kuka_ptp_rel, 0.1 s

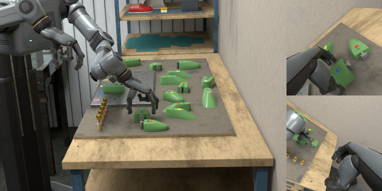R joints 25 85 -10 119 83 -67 18, 560 -319 289, 1 0 -100, 93 36 1, 55, tips 17 10 124, 27 82 125, 6 82 124, -13 40 66. L joints 57 2 -58 57 12 -87 92, 664 -42 50, 0 0 -100, -85 -53 0, 75, tips 17 -1 124, 28 -92 125, 6 -93 124, -13 -40 67. Torso joints 716. Base. Camera 1510 -1319 634, -52 79 -32, 84 53 -4

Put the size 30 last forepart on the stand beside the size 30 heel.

R: PTP_REL {A1 -0.04, A2 0.01, A3 0.03, A4 -0.03, A5 0.03, A6 0.02, A7 -0.05}
R: GRIP(54.9)
L: PTP_REL {A1 -0.07, A2 -0.35, A3 -0.27, A4 -0.91, A5 -0.08, A6 0.69, A7 0.19}
L: GRIP(65.7)
